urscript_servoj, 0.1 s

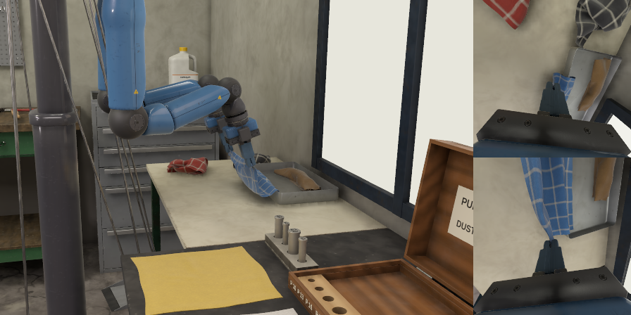R joints -22 -8 115 -6 -90 111, 428 -101 931, 31 0 -95, 95 0 31, 2. L joints -15 -10 116 -5 -88 -76, 428 142 922, 31 0 -95, 95 0 31, 2. Torso joints 786. Base. Camera -32 -1522 1289, 27 93 -23, 96 -28 1
servoj([-0.3865, -0.1402, 2.0088, -0.1124, -1.5737, 1.9369]) # right
rq_move(248) # right
servoj([-0.2613, -0.1799, 2.0167, -0.0834, -1.5306, -1.3211]) # left
rq_move(248) # left
set_torso([0.786])
set_base([0.000, 0.000, 0.0000])

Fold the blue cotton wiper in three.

servoj([-0.4052, -0.1849, 2.0203, -0.1082, -1.5692, 1.9582]) # right
rq_move(255) # right
servoj([-0.2742, -0.2245, 2.0294, -0.0789, -1.5266, -1.3062]) # left
rq_move(255) # left
